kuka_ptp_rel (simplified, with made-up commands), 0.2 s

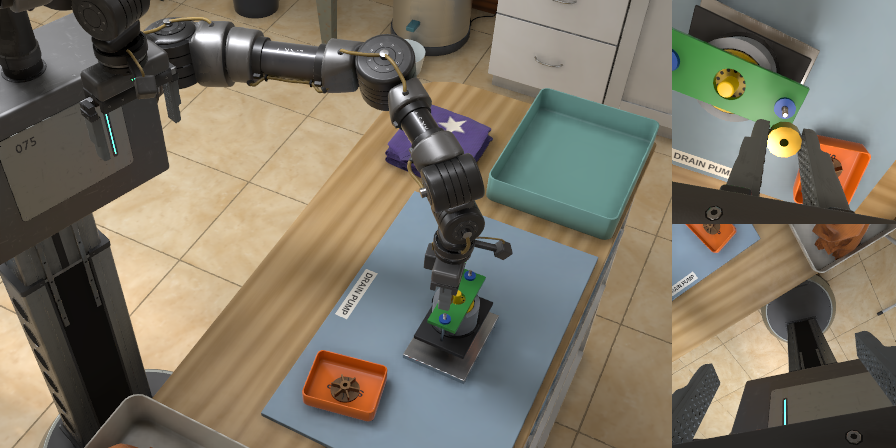R joints 159 -2 -99 95 -64 67 -161, 314 37 1473, 0 0 -100, 0 -100 0, 110. L joints 95 38 -114 67 -72 12 148, 608 415 1047, 0 0 -100, 48 -88 0, 25. Torso joints 890. Base. Camera 1213 -418 2281, -51 47 -72, 69 73 -1

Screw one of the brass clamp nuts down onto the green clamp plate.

R: PTP_REL {A1 0.00, A2 0.20, A3 0.20, A4 0.27, A5 -0.02, A6 -0.09, A7 0.19}
L: PTP_REL {A1 -1.88, A2 -0.37, A3 0.43, A4 -0.95, A5 1.07, A6 -0.83, A7 1.24}
L: GRIP(18.8)
